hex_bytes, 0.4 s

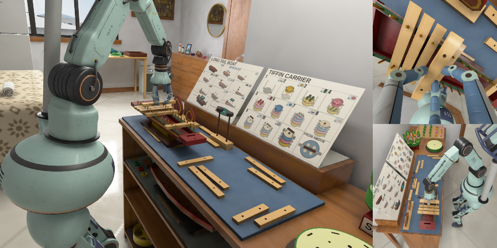R -105 344 1235, 1 100 0, 51 0 -86, 29, tips 0 -24 146, 19 11 146, -19 11 146. Base. Camera 501, 2 34 94, 100 -7 0

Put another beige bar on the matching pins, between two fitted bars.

7FF7FA81C800800800E62800800800800800800800800800800800800
